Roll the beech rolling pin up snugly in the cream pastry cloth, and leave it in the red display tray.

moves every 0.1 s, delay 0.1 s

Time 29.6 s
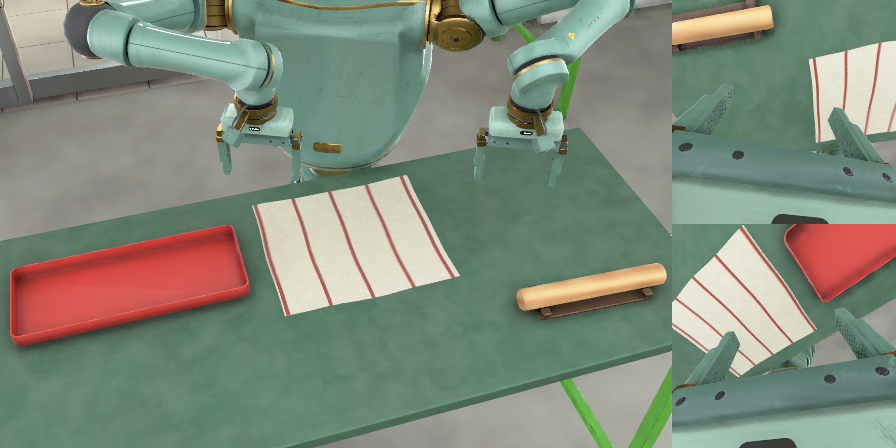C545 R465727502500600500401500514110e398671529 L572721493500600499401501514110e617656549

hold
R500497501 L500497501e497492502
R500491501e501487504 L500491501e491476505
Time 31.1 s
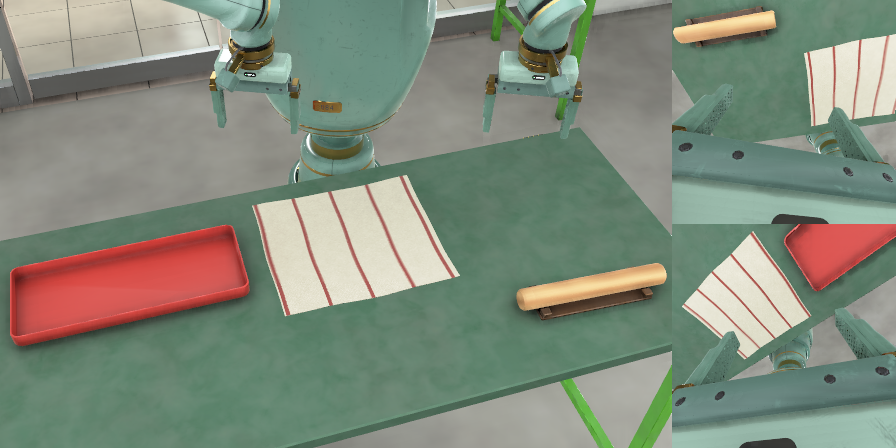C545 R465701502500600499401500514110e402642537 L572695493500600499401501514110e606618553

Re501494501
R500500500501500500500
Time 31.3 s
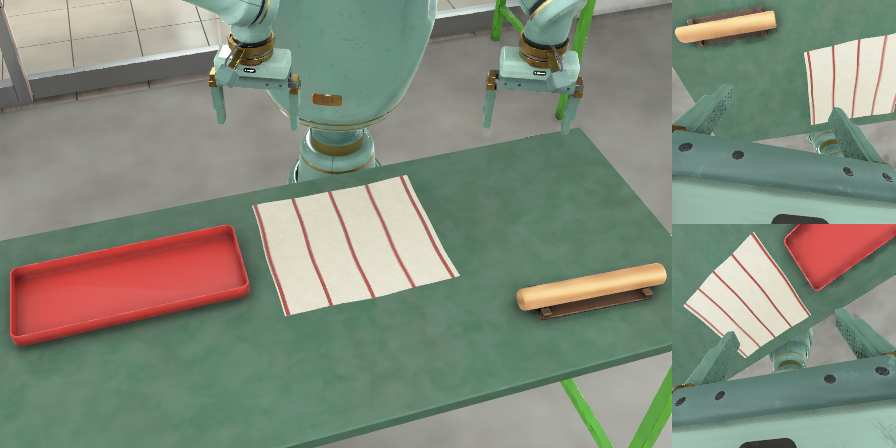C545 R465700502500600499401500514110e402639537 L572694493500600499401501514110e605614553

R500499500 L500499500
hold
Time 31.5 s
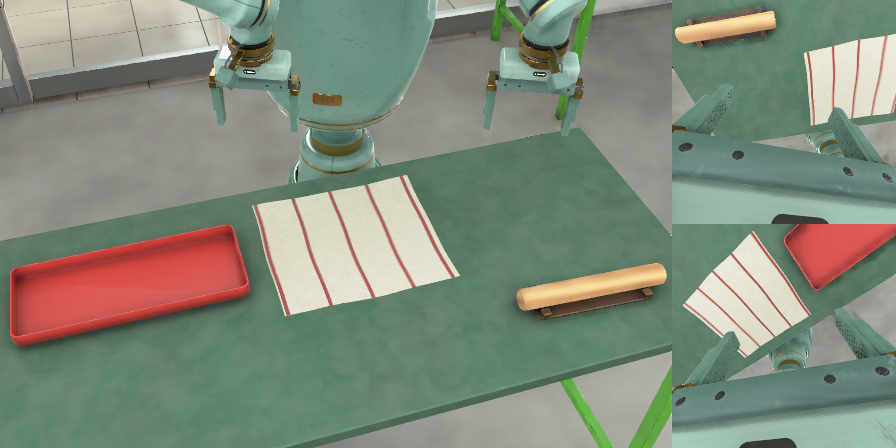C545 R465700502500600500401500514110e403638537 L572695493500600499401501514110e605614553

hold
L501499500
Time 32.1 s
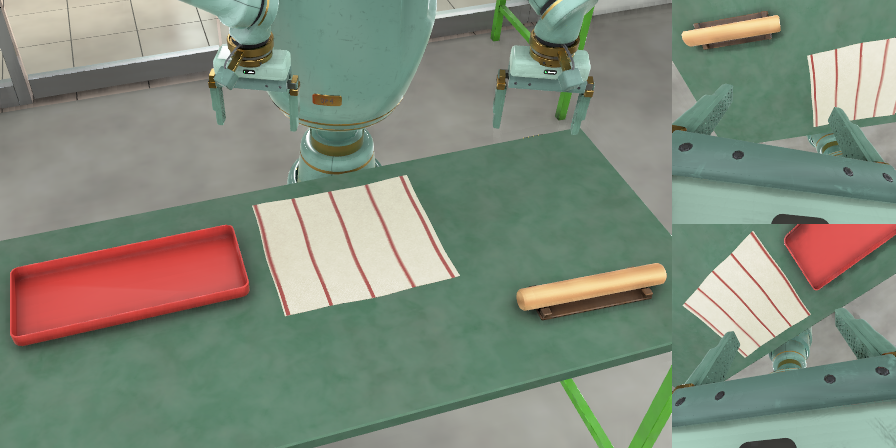C545 R465700501500600500401500514110e403638537 L577693492500600497401501514110e607615555

L549495499495502500500e523514524
L555499502495503500500e526521527
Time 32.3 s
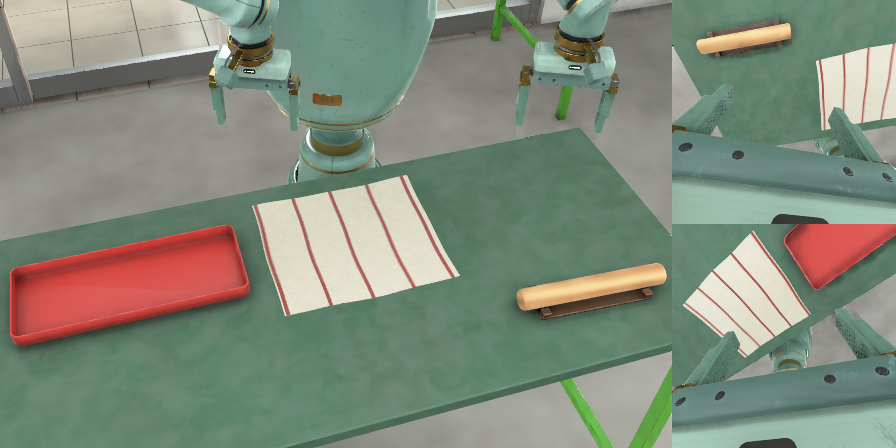C545 R465700502500600500401500514110e403638537 L587692491500600493401501516110e611618559

L559506506495505500500e528528528
L558515509496507501500e529536526
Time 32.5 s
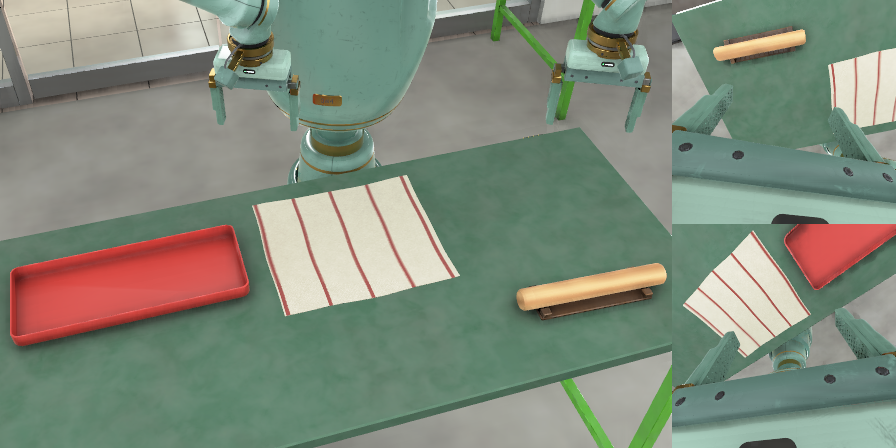C545 R465700502500600500401500514110e403638537 L600692491499599489402501518110e617622565

L553525510498510501500e527543520
L544535509499513501500e523548513
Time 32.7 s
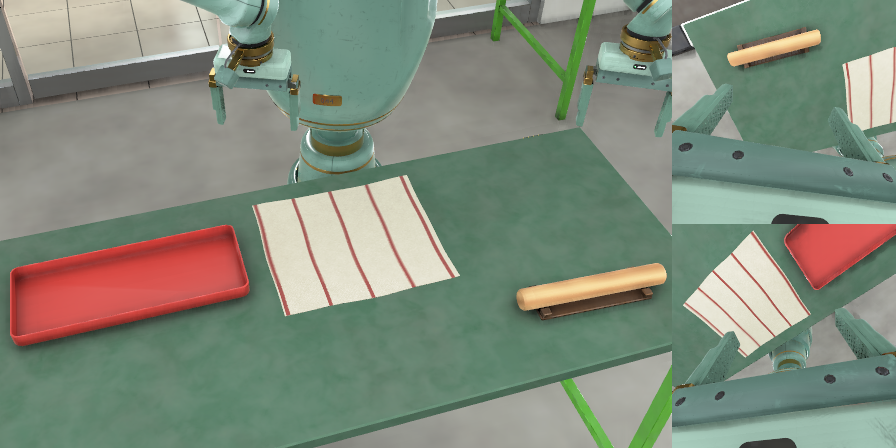C545 R465700502500600500401500514110e403638537 L612696493496599486403500524110e624630571

L532544506501516501500e518551506
L518549502502520501500e513554497
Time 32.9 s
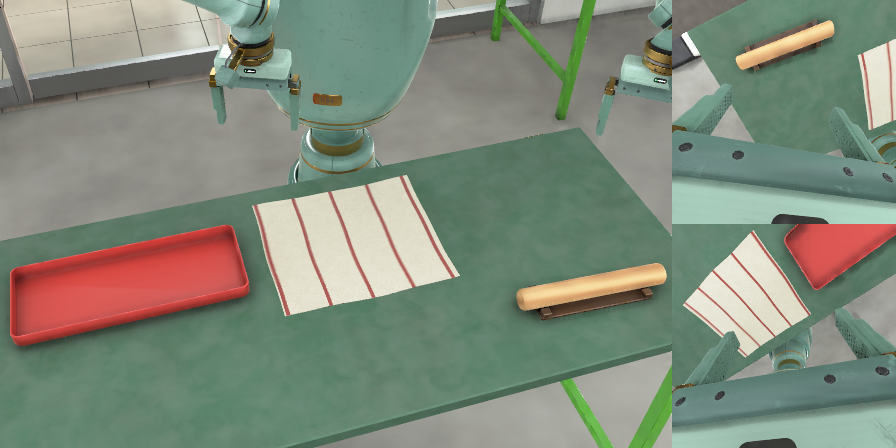C545 R465700502500600500401500514110e403638537 L621705495493599486406499535110e629641574

L506551496502523500500e508555490
L494549490502526499500e502549480
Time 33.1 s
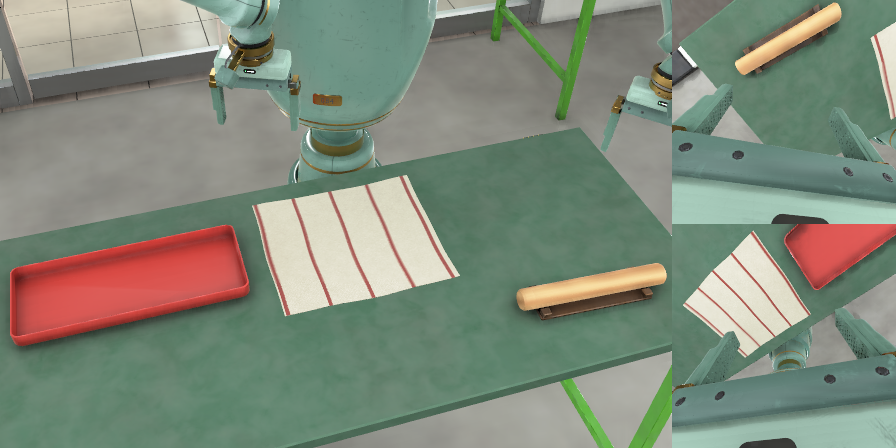C545 R465700502500600500401500514110e403638537 L625719495490599490415497553110e633659572

L484543484502528498500e497543473
L479537481502528497500e492536470
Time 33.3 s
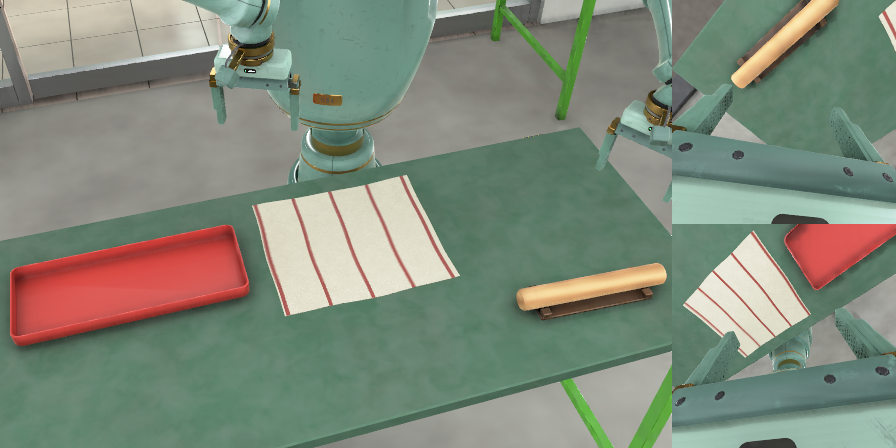C545 R465700502500600500401500514110e403638537 L621729491489599494429496570110e632668566

L477528478501528495500e489526469
L477520478501526495500e487520469
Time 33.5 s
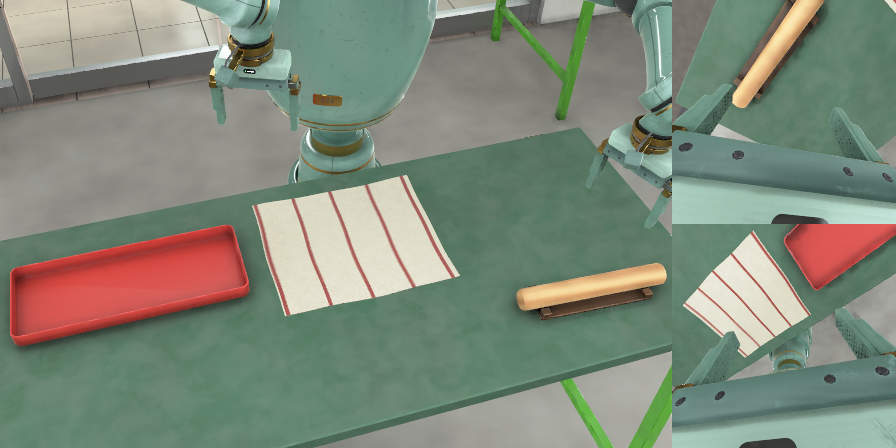C545 R465700502500600500401500514110e403638537 L616735486491600498445497583110e630675559

L478513479500523495500e487514471
L482507481500519494500e488508476
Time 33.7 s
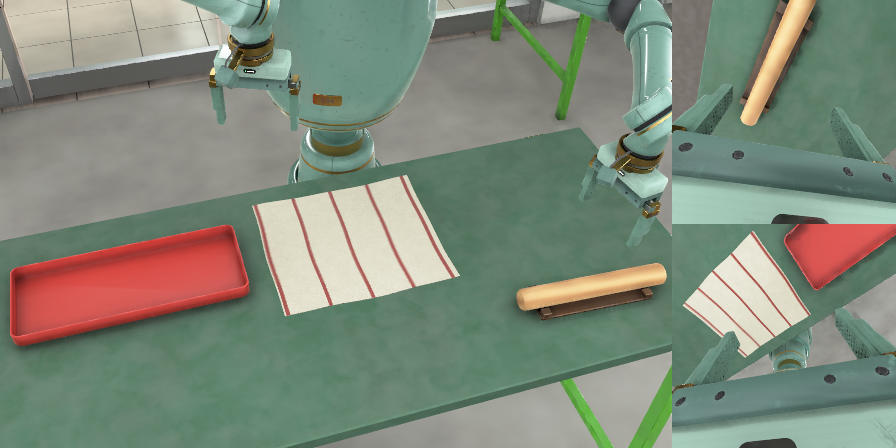C545 R465700502500600500401500514110e403638537 L613738483493600500457498590110e628677556

L486503485500515495500e490505482
L491501490500510497500e493503488
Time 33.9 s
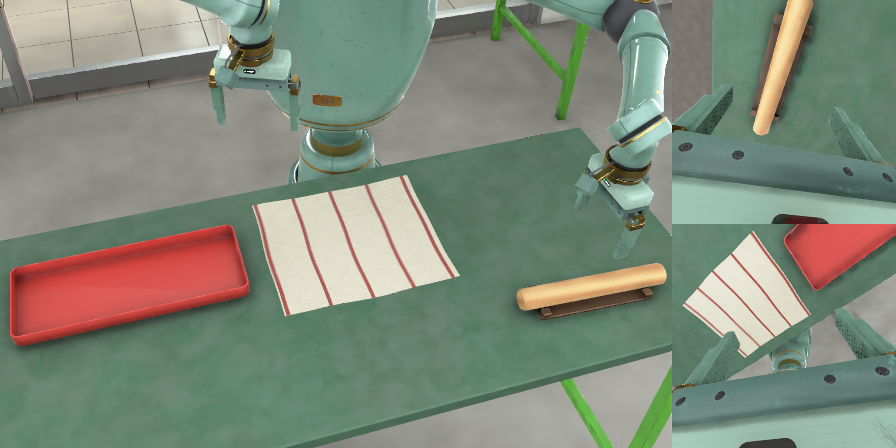C545 R465700502500600500401500514110e403638537 L608739478498600501472499596110e624679549

L496501495499505498500e497501495
L498500499
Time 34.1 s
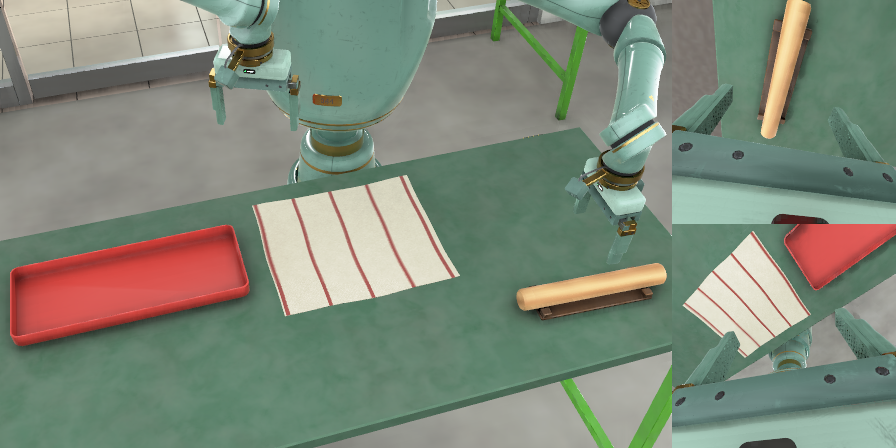C545 R465700502500600500401500514110e403638537 L607740477500600500477500597110e623679547

hold
hold
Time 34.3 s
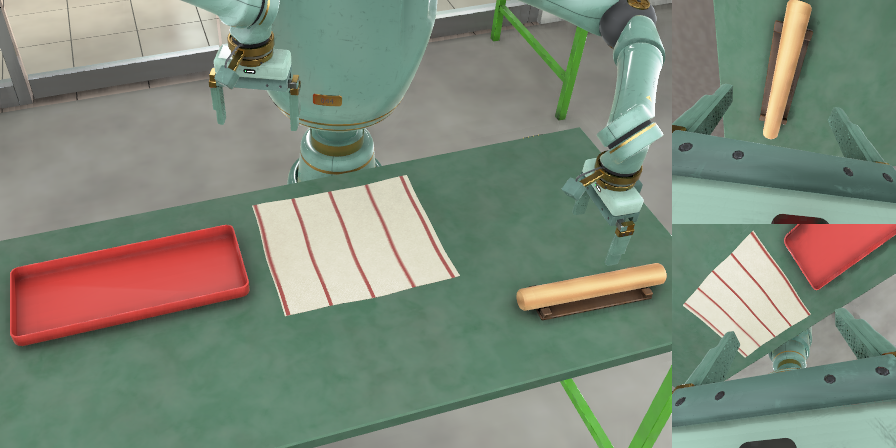C545 R465700502500600500401500514110e403638537 L607740477500600500477500597110e623679547

hold
R491506507500507500495 L500502500
R482513514500514500488 L500505501500500500496
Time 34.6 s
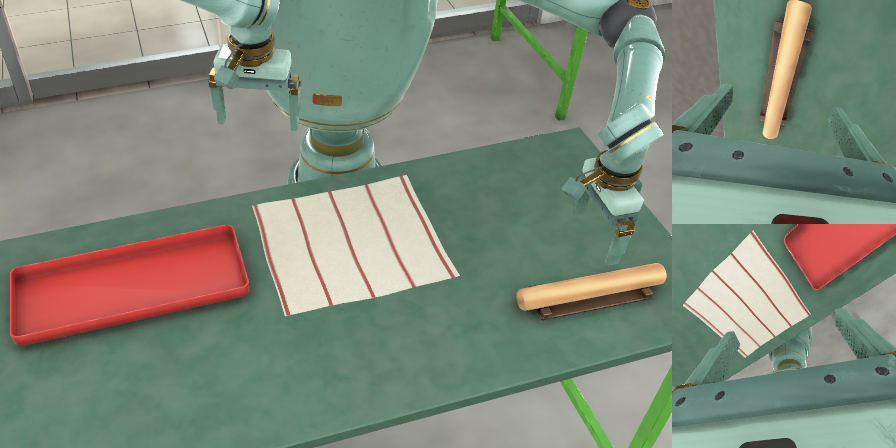C545 R465700502500600500401500514110e403638537 L607740477500600500477500597110e623679547

R477517517500517500500 L500506501
R476518518500518500494 L500507501500500500497
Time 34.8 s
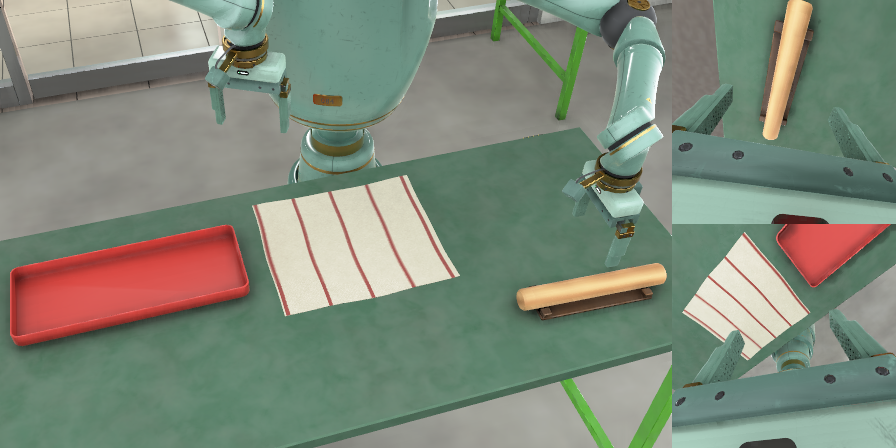C545 R460704505500600500404500527098e396641540 L607741477500600500477500597106e623680547

R476519518500518500500 L500508500
R476519518500518500494 L500508500
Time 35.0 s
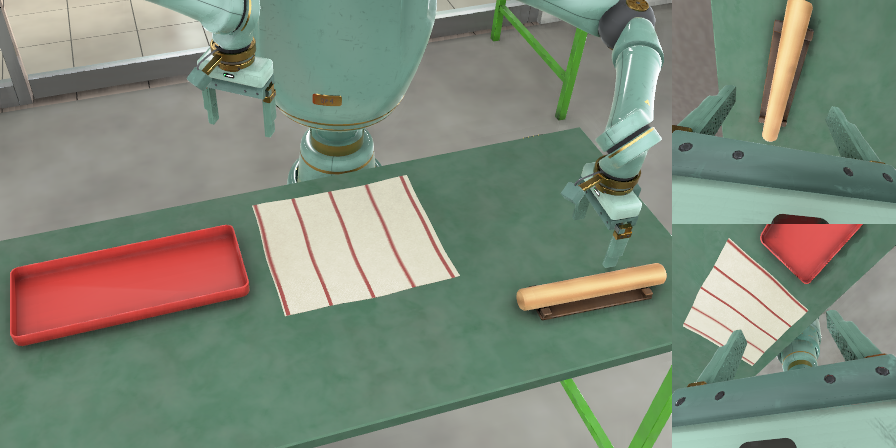C545 R456707509500600500407500538092e393643542 L607742477500600500477500597104e623680547

R476518519500518500500 L500507501
R476518519500518500493 L499507501500500500496
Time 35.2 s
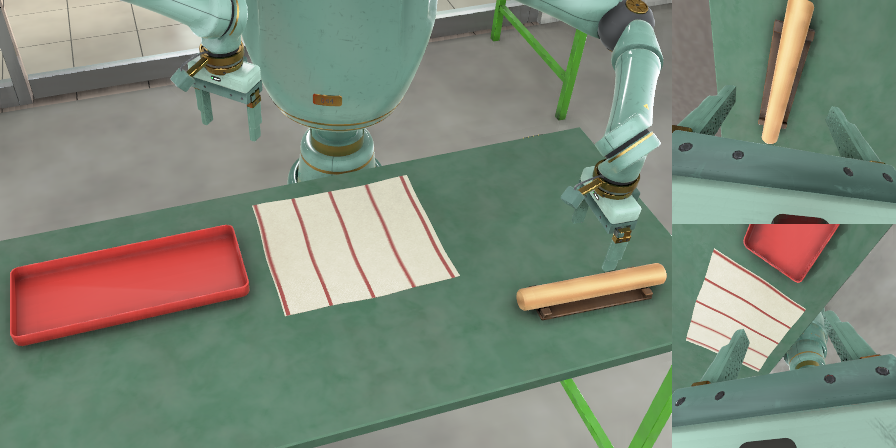C545 R451711512500600499413500550086e387646545 L607744477500600500477500597104e623681547

R476518519500519501500 L499507500
R476519519500519501494 L500508500
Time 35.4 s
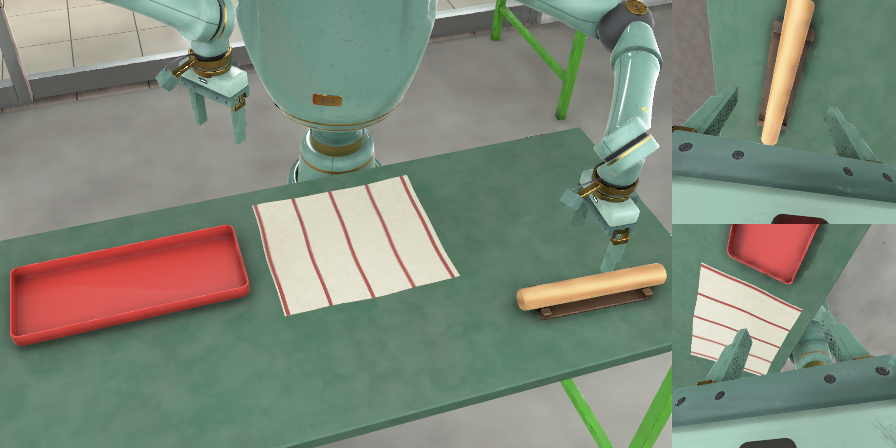C545 R446715517500600499421501562079e382648549 L607746477500600500477500597100e623682547

R475519518500518500500 L501508501
R475518518500518500494 L500508501500500500496
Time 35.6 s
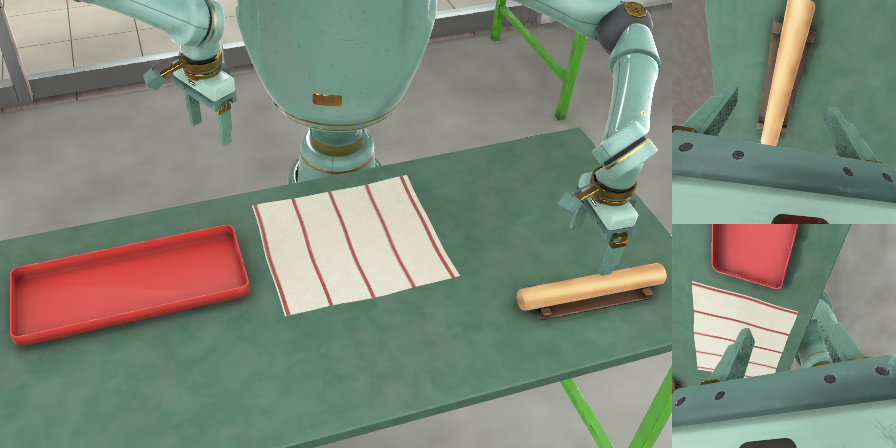C545 R439721522500600499434501575073e375653556 L607749477500600500477500597100e622683547

R476519518501518500500 L500507500
R476519517501518500493 L500507500
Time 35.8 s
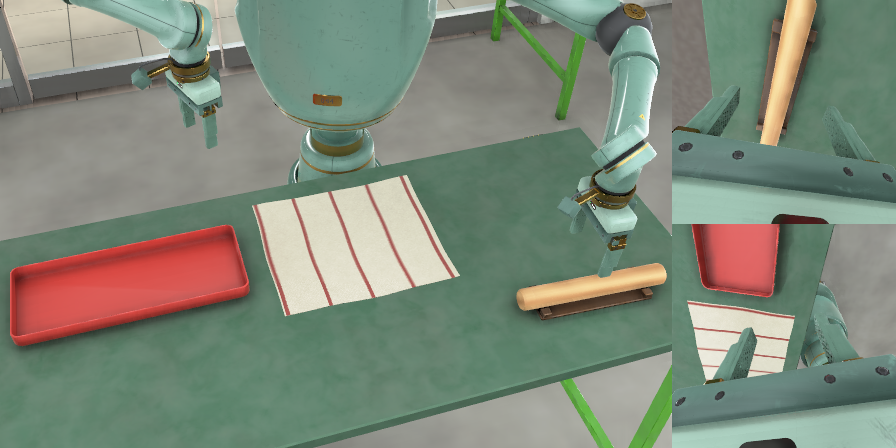C545 R434725526500600499445501584067e370656561 L607750477500600500477500597096e622683546

R475519516500518501500 L500508500
R475518515500519501494 L500508501500500500495
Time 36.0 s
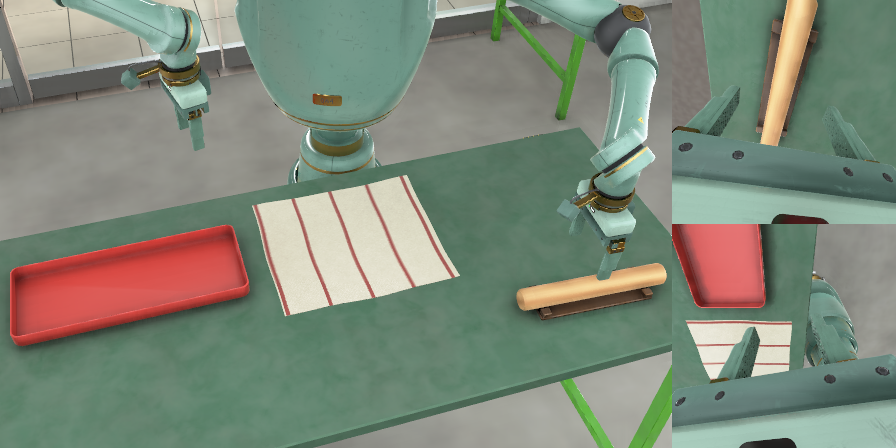C545 R430728529500600500454500589060e369658564 L607751477500600500477500597096e622684546

R475518515500519500500 L500507501
R475518514500518500494 L500507500
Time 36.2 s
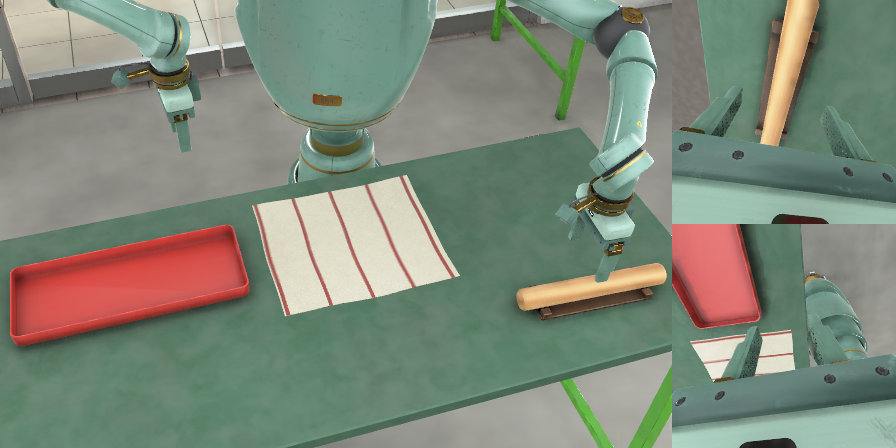C545 R424732532500600500468500595054e365661570 L607753477500600500477499597091e622684546

R475519516500518500500 L500507500
R475519518500518501493 L500508501500500500496
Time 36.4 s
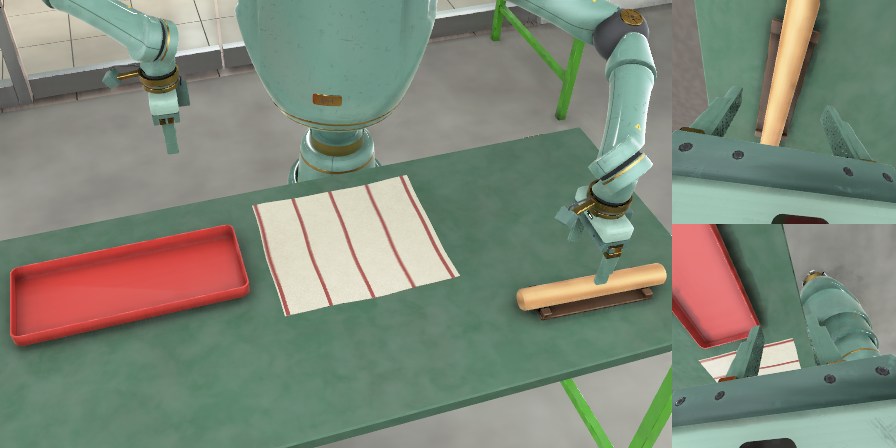C545 R419736535500600500481500598048e362664577 L607755477500600500477500597091e621685546

R477518520500518501500 L500508501
R478518522500518500495 L500507500
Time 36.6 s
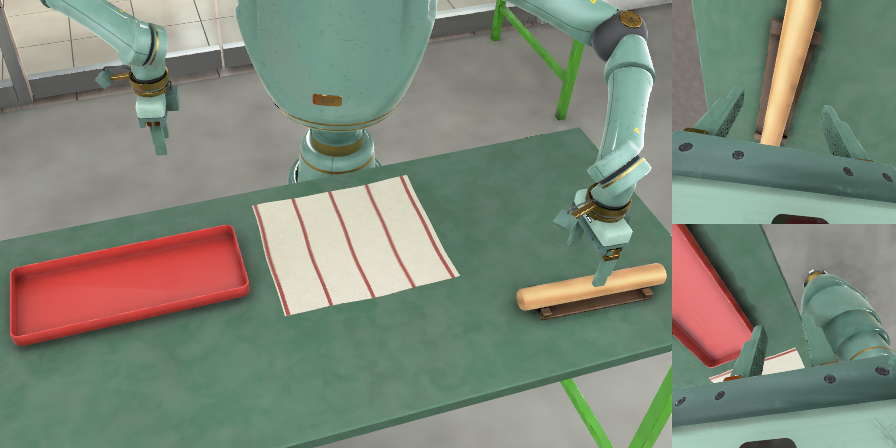C545 R413741539500600500495500600041e360666584 L607757477500600501477499597087e621686546

R479517522500518500500 L500507500
R481515520500515500500 L500506501
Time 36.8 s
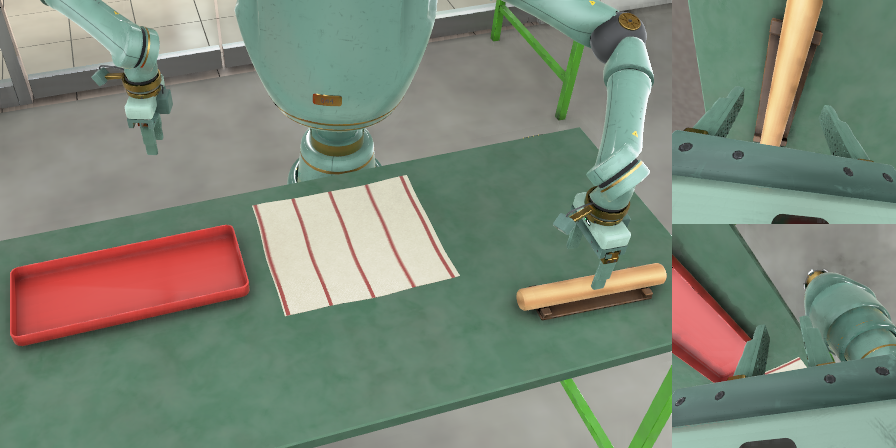C545 R407746545500600500513500599036e358669596 L607759477500600501477499597087e620687545

R489509513500509500500 L500504501
R497503505 L500501500
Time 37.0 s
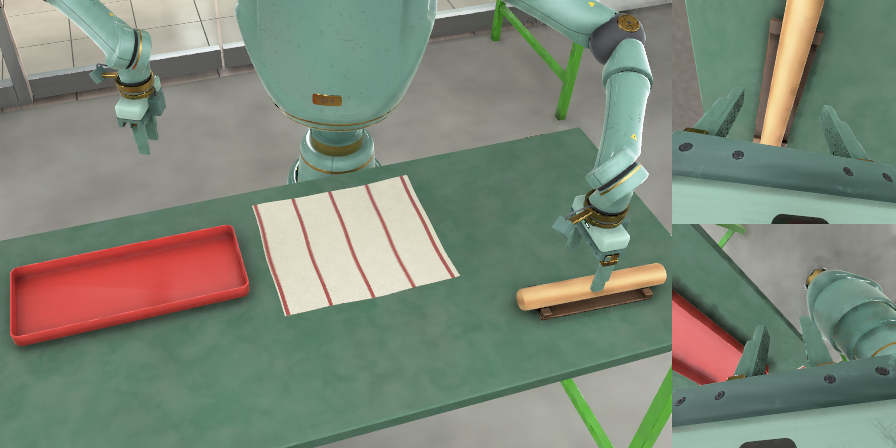C545 R403749549500600500523500597036e358670600 L607760477500600501477499597087e620687545

hold
hold
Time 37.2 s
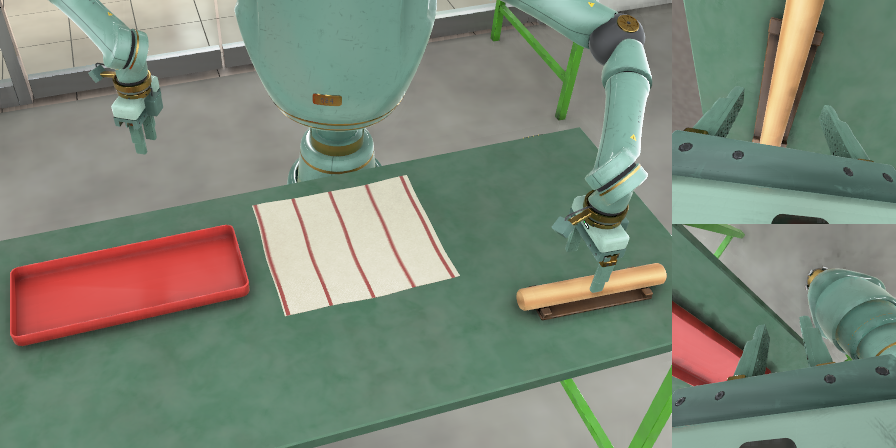C545 R403749550500600500524500597036e358670601 L607761477500600501477499597087e620687545

L505508502
L510518504499500500500
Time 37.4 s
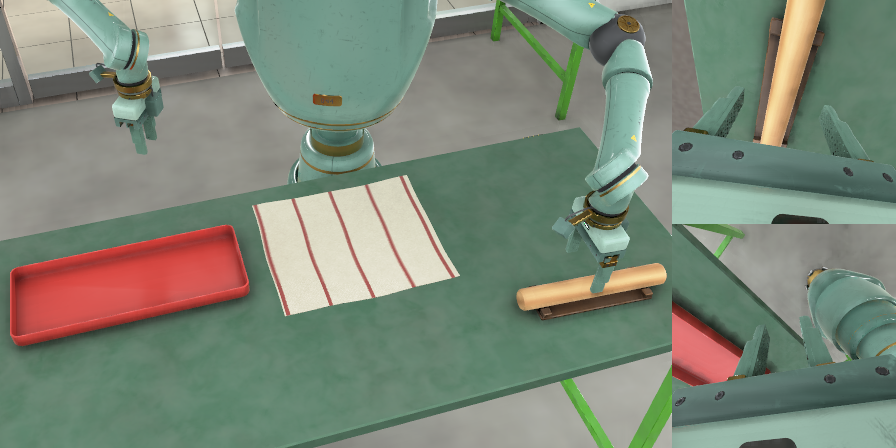C545 R403749550500600500524500597036e358670601 L607761477500600500477500597087e620688545

L514526505
L515530505499499500474
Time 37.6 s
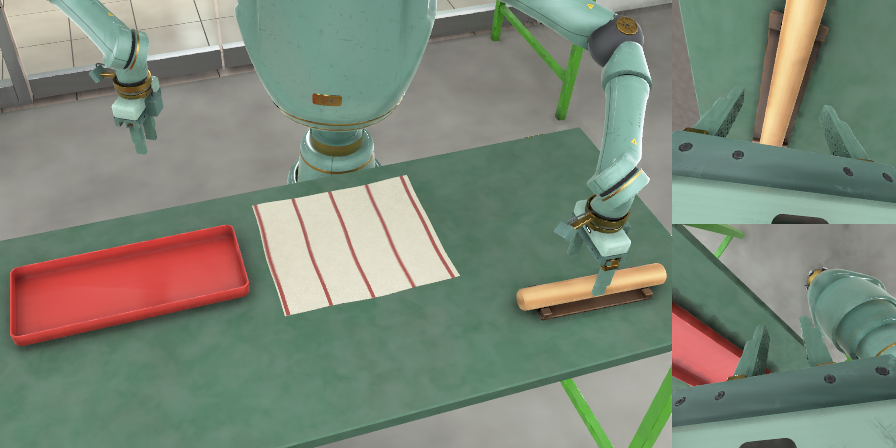C545 R403749550500600500524500597036e358670601 L609765478500600500477500597087e620689546

L511527503
L505521502
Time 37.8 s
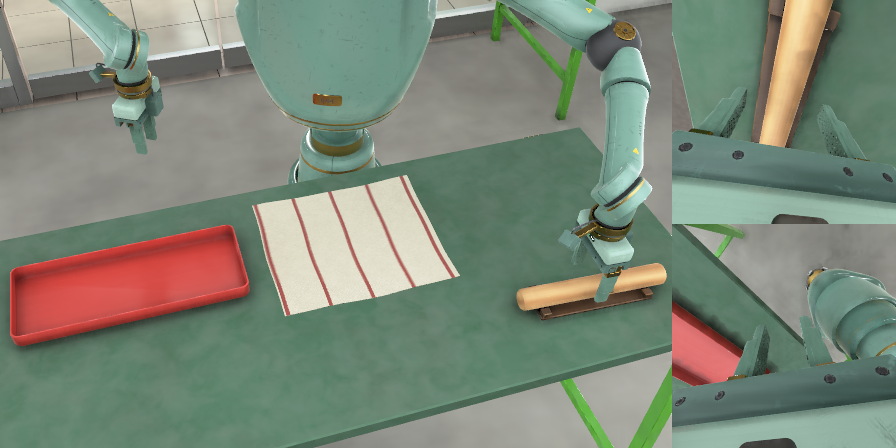C545 R403749550500600500524500597036e358670601 L613773479500600500476500597061e619692546

L502513501
L501505500500500500460
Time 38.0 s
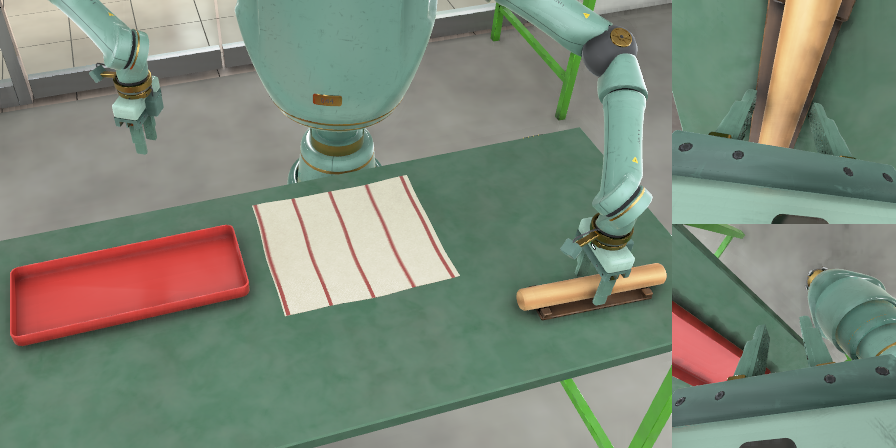C545 R403749550500600500524500597036e358670601 L614777479500600500476500597061e618694546

L500501500500500500460
L500500500500500500461
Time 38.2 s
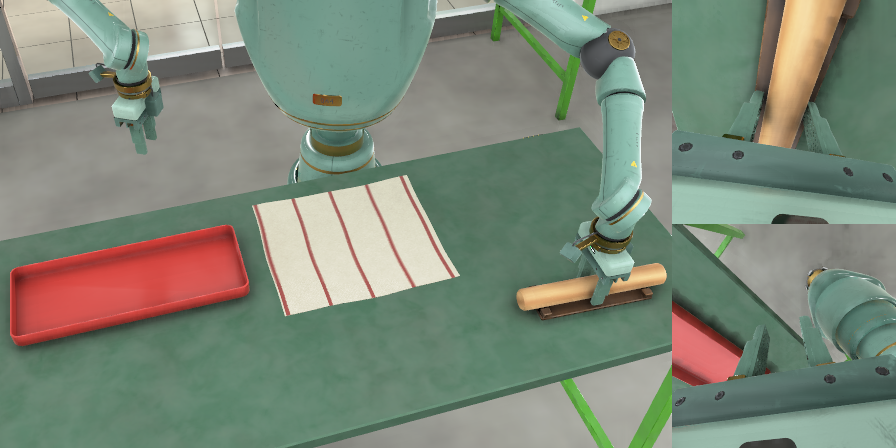C545 R403749550500600500524500597036e358670600 L614778479500600500476500597039e618694545

hold
hold
L500486500
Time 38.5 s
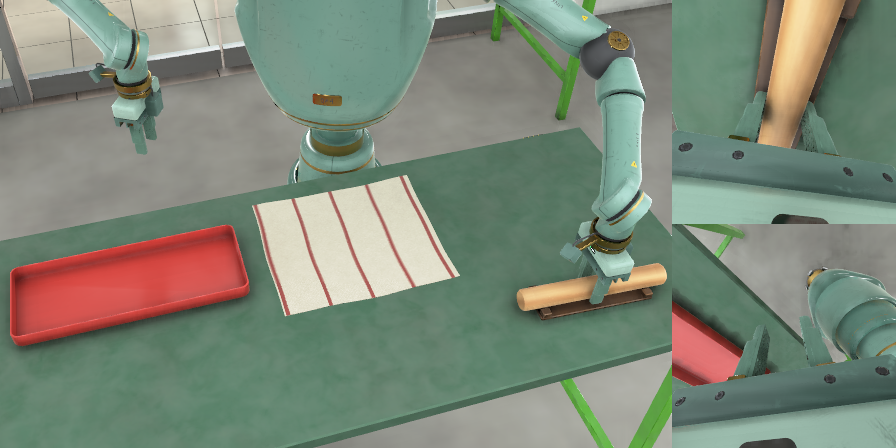C545 R403749550500600500524500597036e358670600 L614778479500600500476500597040e618694545

L498471501
L491460503500501500500
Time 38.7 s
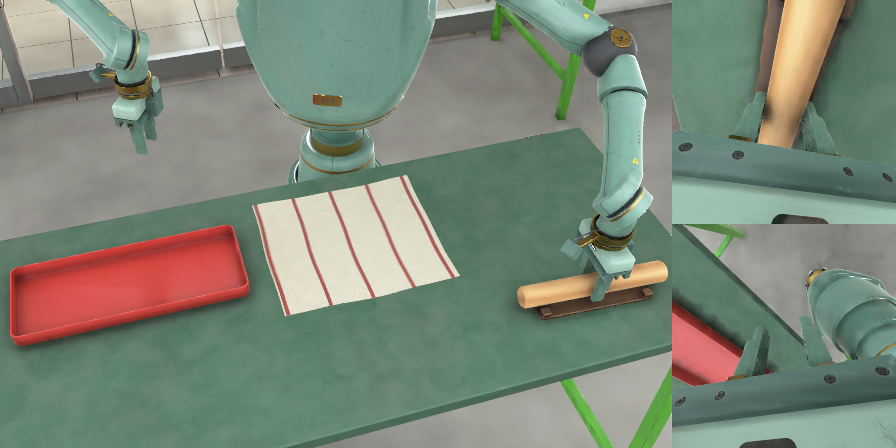C545 R403749550500600500524500597036e358670600 L614774479500600500476500597040e618693546

L481457506500502500500
L467468510500503500500
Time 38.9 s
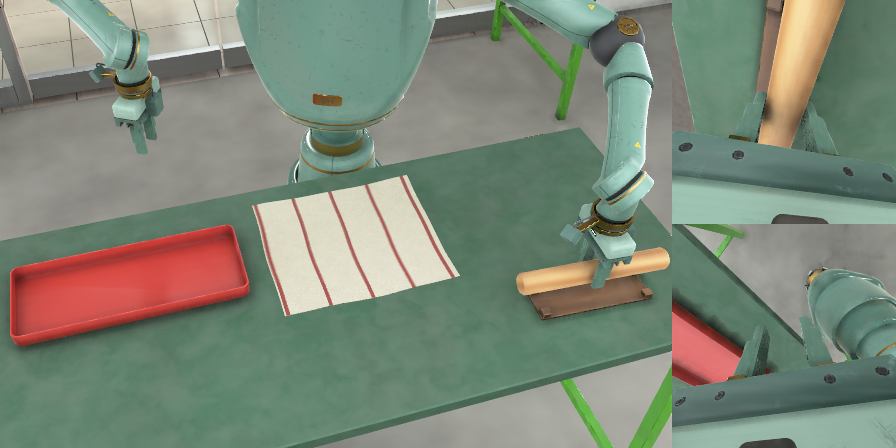C545 R403749550500600500524500597036e358670600 L610763480500600499477501597040e622687549

L455483514501504500500
L449494516501505501500
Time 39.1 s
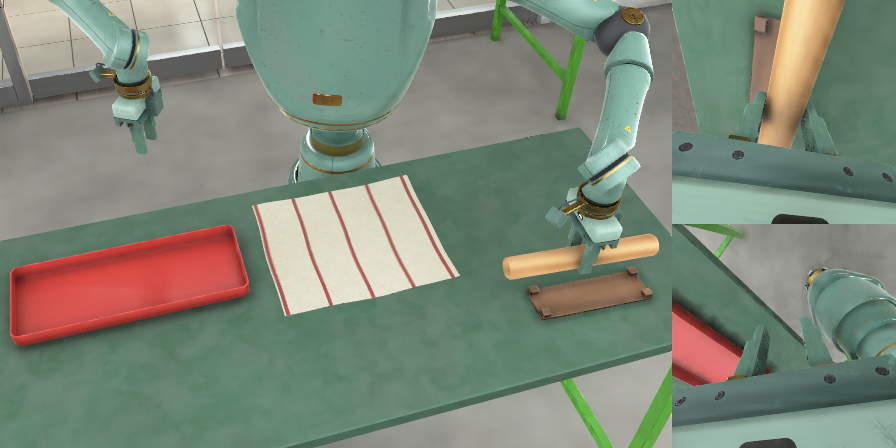C545 R403749550500600500524500597036e358670600 L600759483501600499480501598040e623686550

L448499516500505501500
L448501517500505501500e494504491
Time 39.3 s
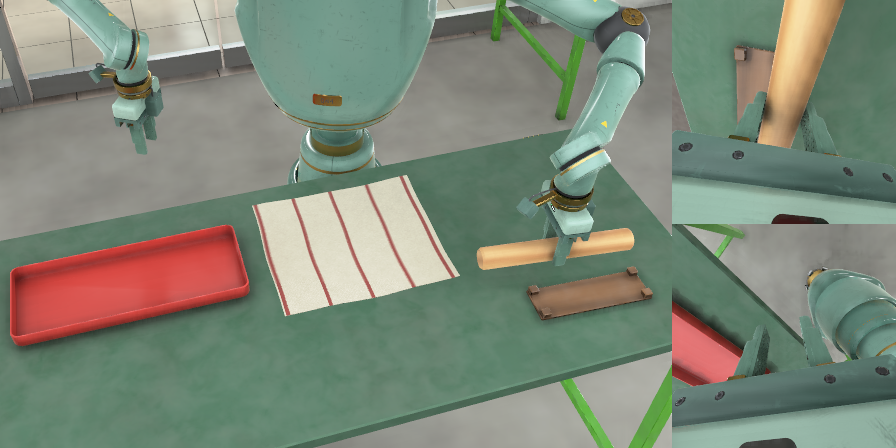C545 R403749550500600500524500597036e358670600 L592759486500600499483501599040e623686549

L448501517501505500500
L448500517501505500500
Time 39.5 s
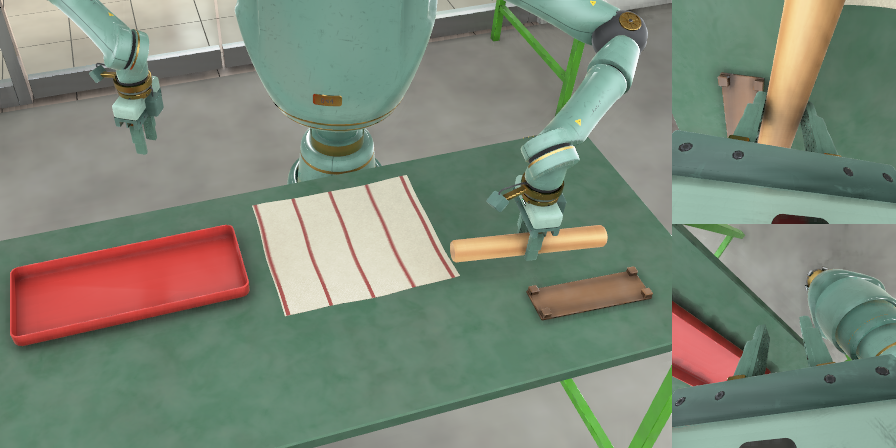C545 R403749550500600500524500597036e358670600 L581760489500600499486501599040e622687548

L449501516500505501500
L449501516500505501500
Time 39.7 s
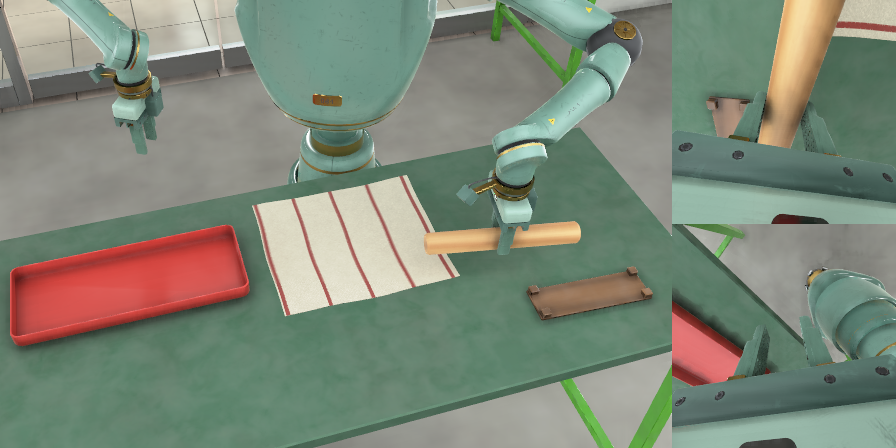C545 R403749550500600500524500597036e358670600 L567760494500600499491501600040e618690543

L449501517500505500500
L449501517500505500500
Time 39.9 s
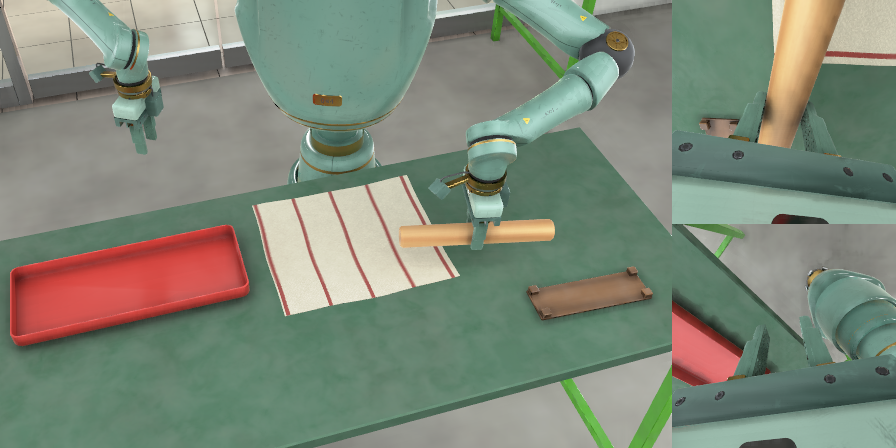C545 R403749550500600500524500597036e358670600 L555761498500600499495501600040e613694539

L449501516501505501500
L449501516501505501500
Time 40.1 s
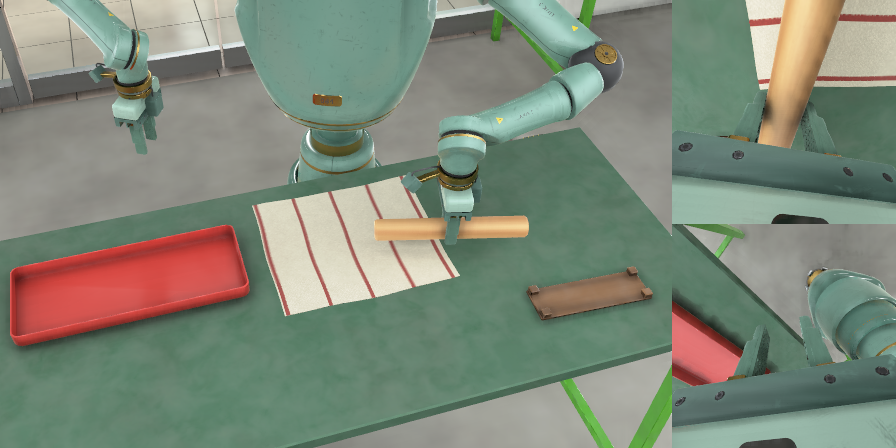C545 R403749550500600500524500597036e358670600 L547761500500600499497501600040e611695537

L450501516500505500500
L450501516500505500500
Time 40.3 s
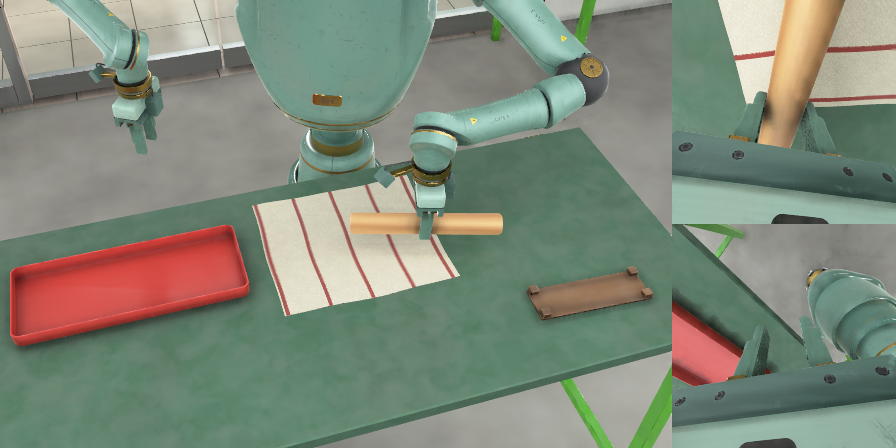C545 R403749550500600500524500597036e358670600 L536762504500600500501500600040e604699532

L449500516500505501500
L449501516500505501500
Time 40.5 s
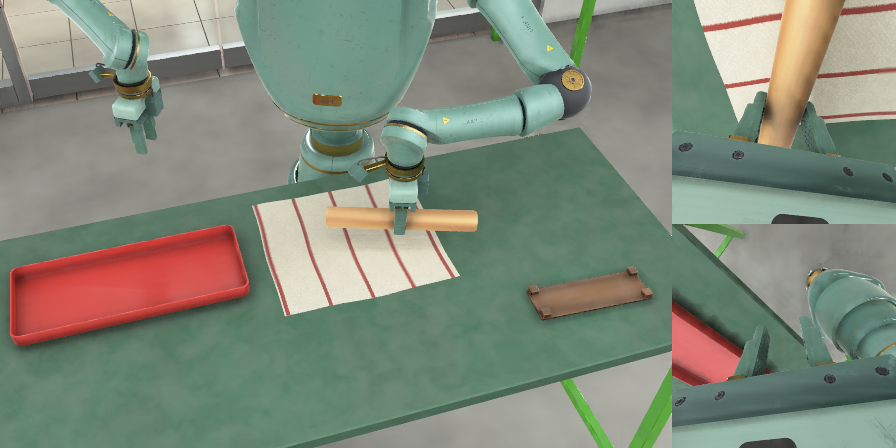C545 R403749550500600500524500597036e358670600 L521762508500600500506500600040e592703526

L450501516500505500500
L450500516500505500500
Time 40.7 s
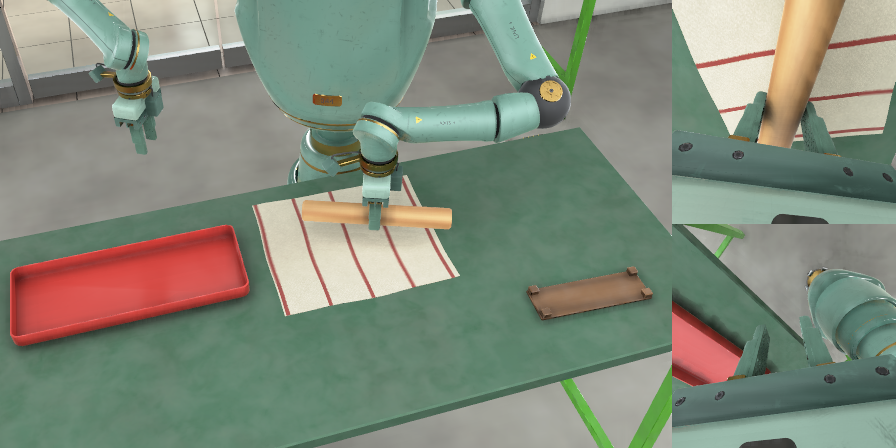C545 R403749550500600500524500597036e358670600 L510763512500600500510500600040e582705522

L450501517500505501500
L450501516499505501500
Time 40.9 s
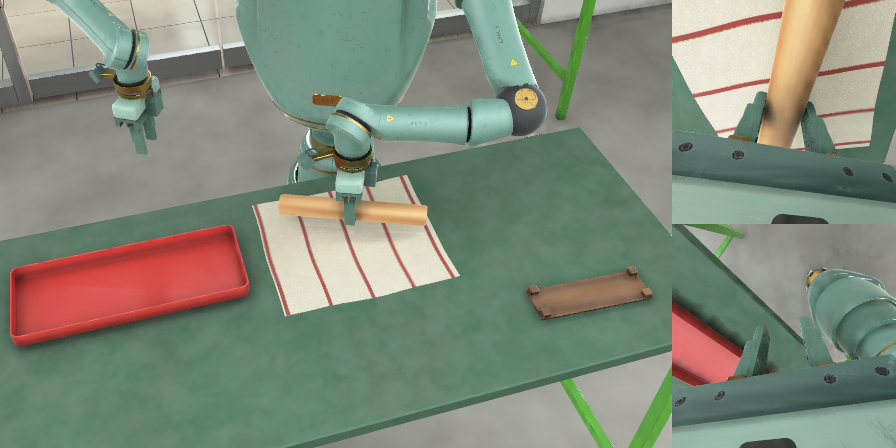C545 R403749550500600500524500597036e358670600 L502763515500600500512500599040e577705520

L449500516499504501500e450507498
L449500516500504500500e449507501
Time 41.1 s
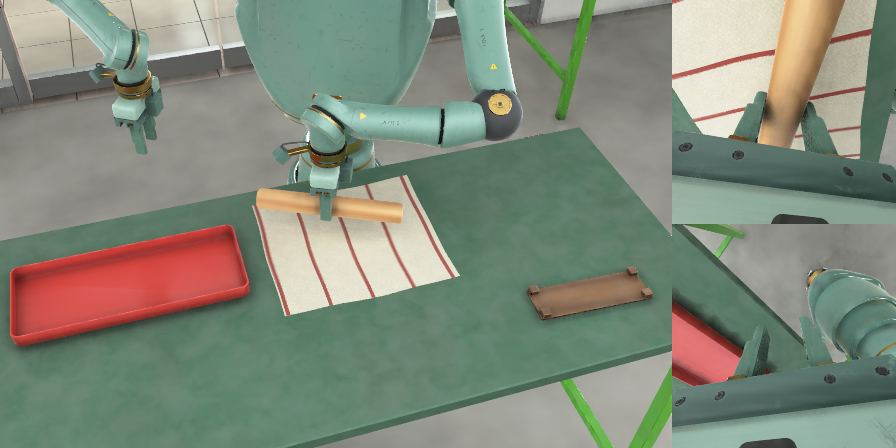C545 R403749550500600500524500597036e358670600 L491763518500600500516501599040e566707519

L450501516500505500500
L452501515500505501500
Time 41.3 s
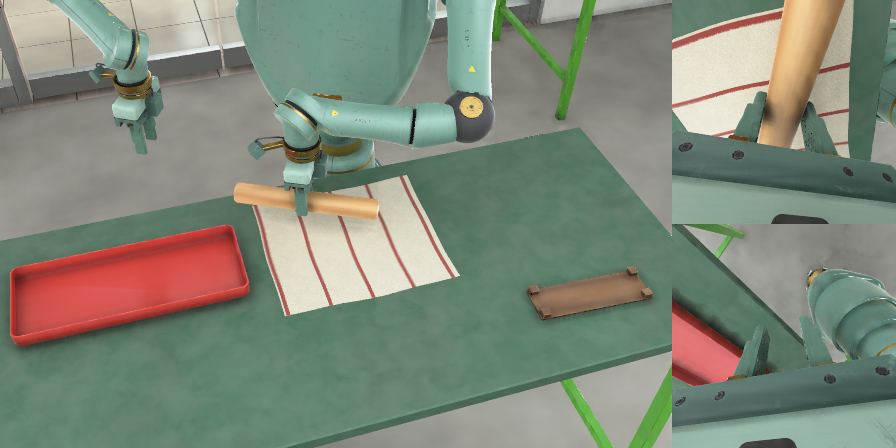C545 R403749550500600500524500597036e358670600 L479764522501600500519500598040e554708519

R500499500 L458500513500504501500
L475499509
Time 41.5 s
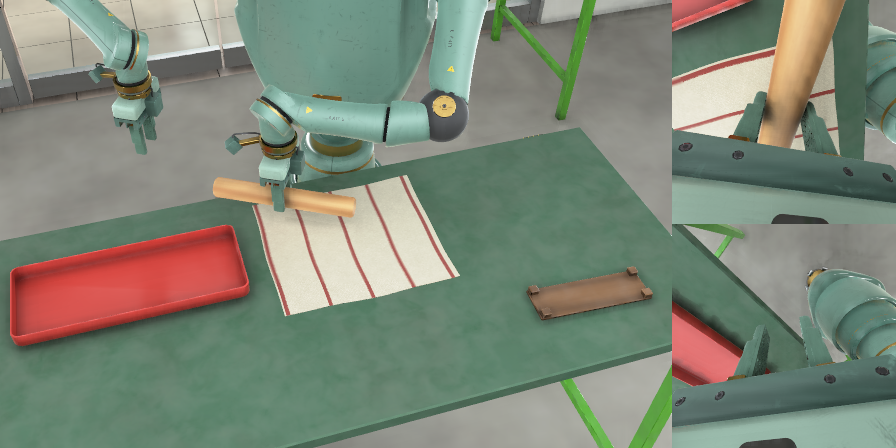C545 R403749550500600500524500597036e358670600 L467764526501600500523500597040e539709521

L492499503
hold
